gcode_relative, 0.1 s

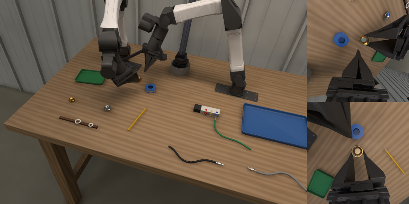R 259 -128 890, -28 25 -93, 59 80 4, 29. L 212 -104 912, 30 -30 -91, 40 -83 40, 0. Camera 1046 244 1541, -69 -26 -67, -37 93 3

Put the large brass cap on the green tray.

T1 G91 G1 X8.7 Y-20.2 Z-2.5 A0.1 B0.3 C-2.9 S19.1
